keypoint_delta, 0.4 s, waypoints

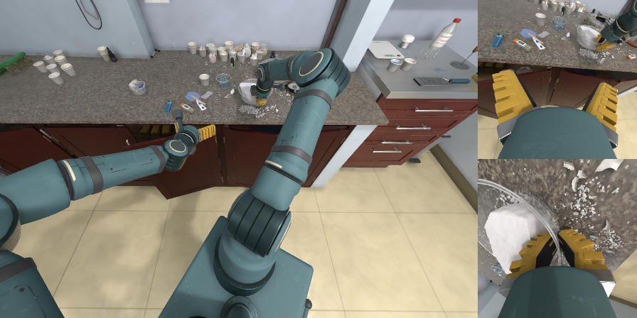R 104 579 758, -7 95 31, 20 32 -93, 1. L -154 474 469, 14 36 92, 99 -3 -14, 87. Camera 611, 0 82 57, 100 0 0

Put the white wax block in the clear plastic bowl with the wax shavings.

R500497499497495515504505485 L500500500496500501505500499
